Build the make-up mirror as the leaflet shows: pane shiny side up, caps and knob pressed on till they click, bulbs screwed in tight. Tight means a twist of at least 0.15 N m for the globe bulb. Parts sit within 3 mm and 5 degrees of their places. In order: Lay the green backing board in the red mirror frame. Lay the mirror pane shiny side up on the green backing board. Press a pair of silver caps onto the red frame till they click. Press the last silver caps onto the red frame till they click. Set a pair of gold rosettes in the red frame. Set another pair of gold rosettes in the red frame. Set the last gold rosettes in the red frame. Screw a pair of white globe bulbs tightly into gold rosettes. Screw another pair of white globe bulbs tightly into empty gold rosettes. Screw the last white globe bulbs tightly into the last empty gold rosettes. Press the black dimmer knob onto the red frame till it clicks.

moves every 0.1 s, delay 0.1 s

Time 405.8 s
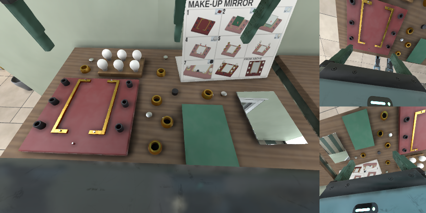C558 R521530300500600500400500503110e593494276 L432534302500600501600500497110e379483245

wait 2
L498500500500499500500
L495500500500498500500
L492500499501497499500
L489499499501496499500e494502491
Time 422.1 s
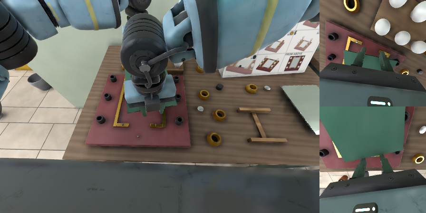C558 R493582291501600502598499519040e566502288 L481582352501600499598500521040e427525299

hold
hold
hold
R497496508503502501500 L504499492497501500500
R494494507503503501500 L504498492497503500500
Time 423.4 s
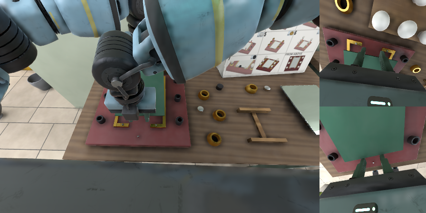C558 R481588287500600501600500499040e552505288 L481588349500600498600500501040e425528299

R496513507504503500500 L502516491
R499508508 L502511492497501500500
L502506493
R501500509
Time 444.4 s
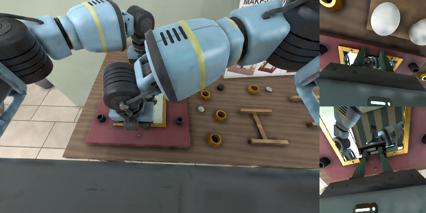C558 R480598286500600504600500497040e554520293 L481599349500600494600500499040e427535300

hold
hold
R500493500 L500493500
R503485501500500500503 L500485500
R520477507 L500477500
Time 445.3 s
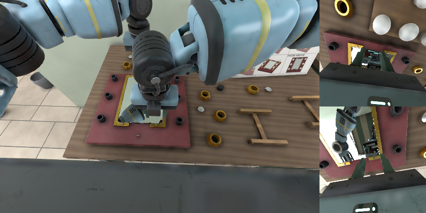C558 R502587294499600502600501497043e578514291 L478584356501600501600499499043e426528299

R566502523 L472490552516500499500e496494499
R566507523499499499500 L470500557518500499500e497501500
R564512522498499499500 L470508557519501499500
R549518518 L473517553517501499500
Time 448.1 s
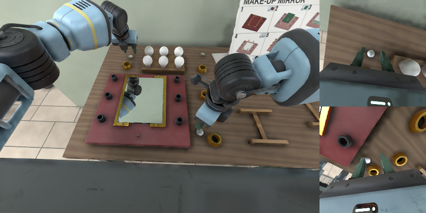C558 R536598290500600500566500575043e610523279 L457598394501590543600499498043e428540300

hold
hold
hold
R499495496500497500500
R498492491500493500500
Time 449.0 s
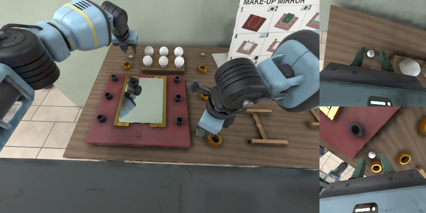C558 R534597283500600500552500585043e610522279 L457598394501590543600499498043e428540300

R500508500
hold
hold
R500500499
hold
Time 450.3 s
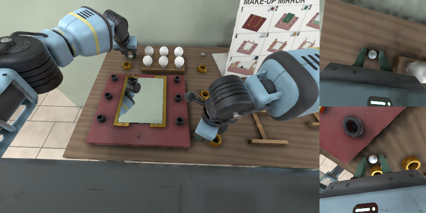C558 R535605283500600500552500586036e609526280 L456605393501591542600500498036e428543299

hold
R500500500500500500464 L500500500500500500464
R500500500
hold
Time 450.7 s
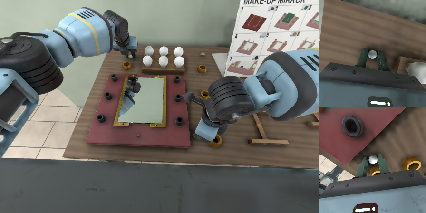C558 R534605283500600500552500586023e609526280 L456605393501590543600500498023e428543299

hold
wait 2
R500495500 L500492500e499492500
R500490500 L501483498
R500487500 L503475488500503500500
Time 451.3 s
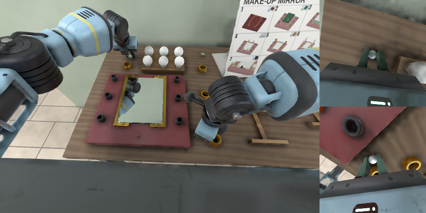C558 R534604283500600500552500586022e609525280 L456602393501590543600500498023e427540299

R500486499 L505473476500506500500
R496483500 L506472469500507500500
R486477502 L510476460500509500500e462479489
R476471503 L512480452500511500500e463478487
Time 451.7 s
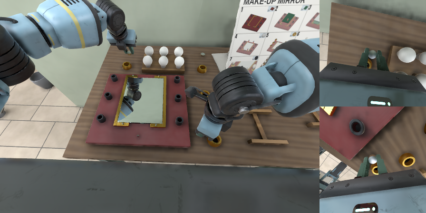C558 R533597283500600500552500586022e607521280 L459591383505590543599499490023e411532296

R462472504 L513486445499513500500
R449477506 L514490439499514500500
R441485507e443488521 L513501445499513501500
R439492507e439493518 L511511458499510500500
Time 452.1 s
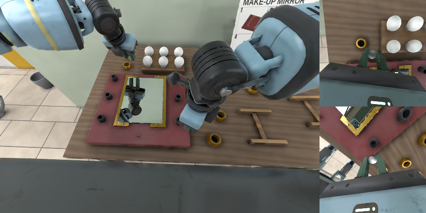C558 R515586285500600500552500586022e587515288 L465586359513590541596500471023e397527290

R450503506e450501513 L506517476499506500500
R464513505 L503516490
R481518503 L501511498
R493517501
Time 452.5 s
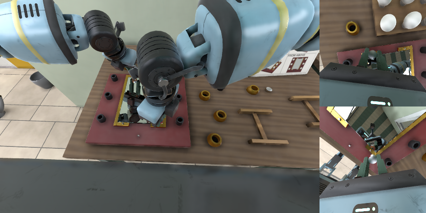C558 R496588287500600500552500586022e571516292 L468592350516591539593500464023e396529289

R499511500
hold
hold
hold
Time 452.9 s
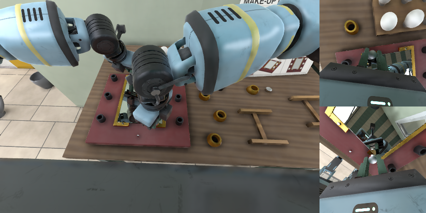C558 R495592287500600500552500586022e570518293 L468592350516591539593500464023e396529289

hold
R501503499 L500503500
R501507499 L499505499e500500500
R501508500 L499506499e500500500
R500507500 L500505500e500501500
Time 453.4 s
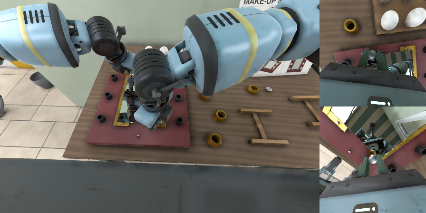C558 R495594287500600500552500586022e570519293 L468594350516591539593500464023e396530289

R500507500 L500506500e500501500
R500506500 L500506500
R500506500 L500507500
R500506500 L500509500500500500500
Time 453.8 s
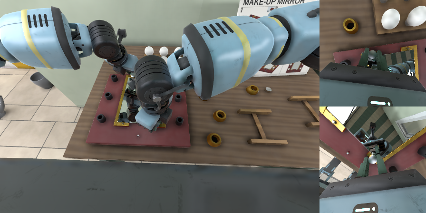C558 R495597287500600500552500586022e570521294 L468595350516590540593500464023e396530290

hold
R500505500
hold
hold
R500503500
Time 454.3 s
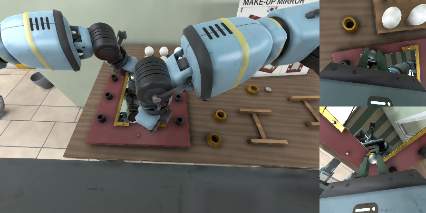C558 R495597287500600500552500586022e570521294 L468597350516590540593500464023e396531290

R500502500500500500514 L500502501500500500513
hold
hold
L500501500
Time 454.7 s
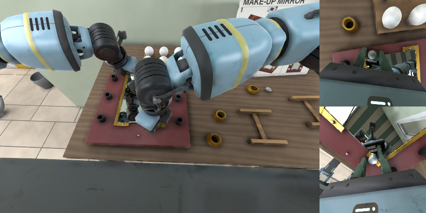C558 R495598287500600500552500586036e570521294 L468597350516590540593500464036e396531290

R500499500 L500500500
R500493500 L500494500
R502486502 L501486501499500500500
R513481511 L507474505495500502500
R524481521 L515466509490500505500
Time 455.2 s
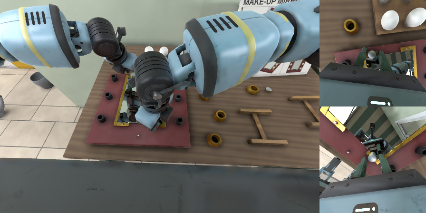C558 R498593289500600500552500586036e573519293 L469591351515592537593499464036e398528290

R530486526 L522470513486500506500
R529492526499500500500 L525480515483500507500
R521495520 L524488515483500506500
R514497513 L522492513486500505500
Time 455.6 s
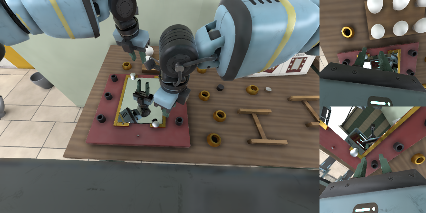C558 R508588299500600500552501586036e584518290 L478581357507599515593499464036e419524297

R508499508 L517497511488500505500
R504500504 L513500509491500504500
L509503506494500502500
L504503503
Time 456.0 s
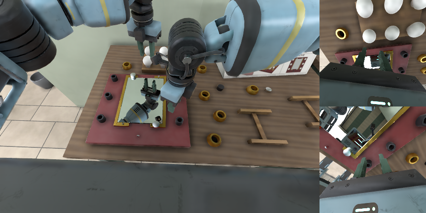C558 R511588301500600500552501586036e586518290 L484581361502600500593499464036e438527299

hold
hold
L499499501500500501500
hold
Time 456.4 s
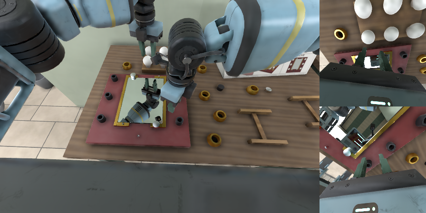C558 R511588301500600500552500586036e586518290 L485581361501600500593499464036e439527299

hold
B501499499
B508495494
B521487484
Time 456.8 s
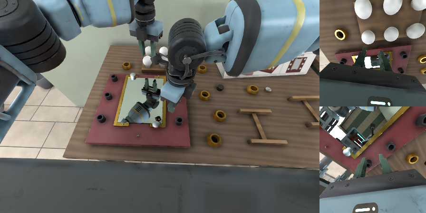C558 R511588301500600500552500586036e587518290 L485581362501600500593499464036e440527300

B533478474
B542471468
B546469465
L501500500 B544470466
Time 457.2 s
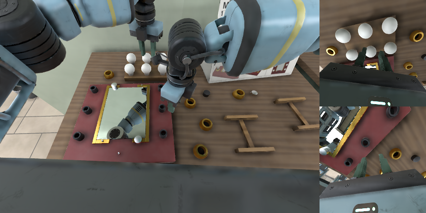C558 R511588301500600500552500586036e586518289 L485581361501600500593499464036e440527299

B538475471
B527482480
B513491489
hold
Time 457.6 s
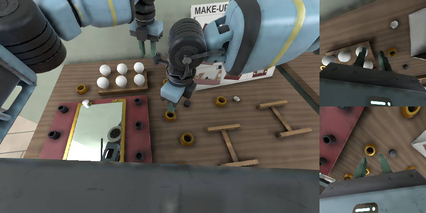C559 R510588301499600499552501586036e586518289 L484581361500600499593500464036e439527298

R498498497
hold
hold
hold
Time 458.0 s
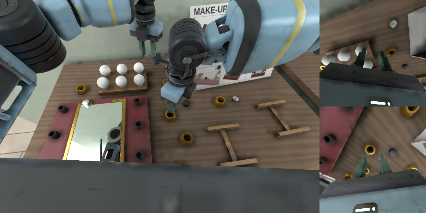C558 R511588301500600500552500586036e586518290 L485581362501600500593499464036e440527299

hold
hold
hold
R512500503500500500507 L506502504503502499507
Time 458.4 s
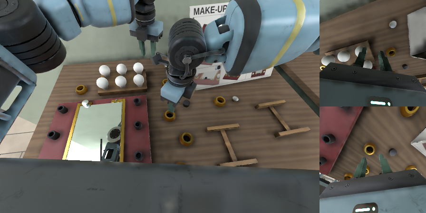C558 R511588301500600500552500586036e586518290 L485581362501600500593499464036e440527299

R526499507 L514504509507505497500
R544499513 L525507516512508494500
R557500516 L533511521516511491500
R565501518e549504473 L538517523518513489500
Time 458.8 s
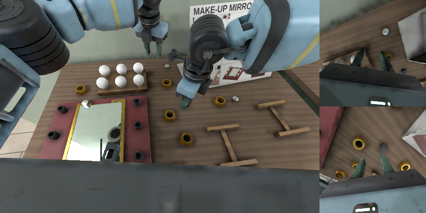C558 R528588307500600500552500586043e602520284 L494584368509598516588499453043e441529300

R565501518500501500500e544504471 L538520523518513489500
R565502519e540505470 L529524518514510491500
R564505518 L518526511509506493500
R564507518 L509522506
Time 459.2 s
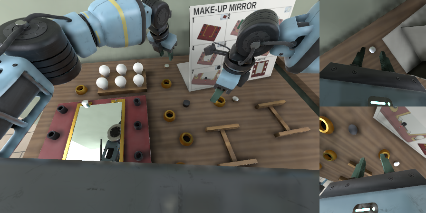C558 R556589315499600500553500585043e620523271 L506594376525591533580499441043e443538300

R561511516 L503517502
R550516514
R535520510 L500503500
R517519505
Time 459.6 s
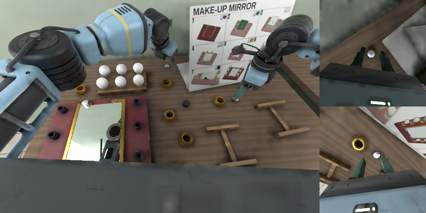C558 R578596321499600500553500585043e628528262 L507598376526591534580499440043e444540300

R505515502
R500508501
hold
hold
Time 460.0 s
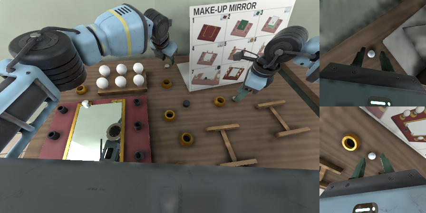C558 R579599322500600500553500585043e628530262 L507598376526591534580499440043e444541300

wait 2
R499508499e499498502 L499508500
R498516498499500500493e497502504 L498516500500500500493
R498516498 L498517500e499506499
R500511499 L499511500
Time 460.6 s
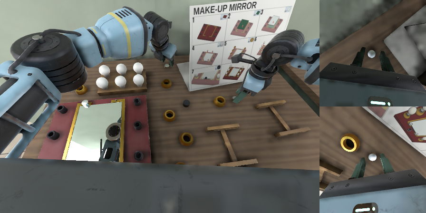C558 R578603321500600499553501585036e627530263 L507602376526591533580499440036e444542299

R500506500 L500505500
hold
L500500500
R500500500500500500464 L500500500500500500464
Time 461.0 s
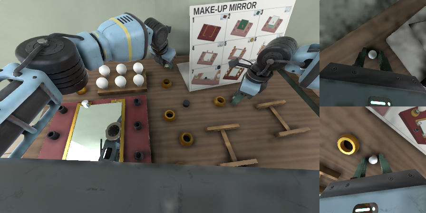C558 R578606321500600499553501585036e627531264 L506605376526591534580499440036e444543299

hold
hold
hold
hold
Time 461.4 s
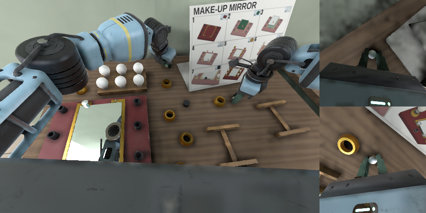C558 R578606321500600499553501585023e627531264 L506605376526591534580499440023e444543299

hold
R500491500 L500493500
R497482500 L498483499
R477477501 L492466493
R458478502 L483454485
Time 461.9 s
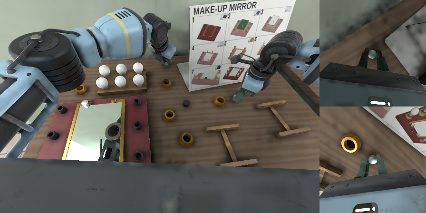C558 R574599321499600500553501585023e626529265 L505597375526591534580499440023e440539300

R457485502 L471454476e452467499
R468493501 L465462470500500500500e446469494
R484498500 L471475473
L481487481
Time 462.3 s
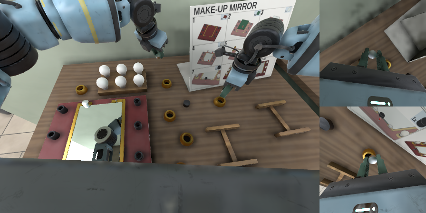C558 R561595321500600499553501585023e619526272 L494581364526590535580500440023e420527298

L491496491
L497499498
R500500500
hold
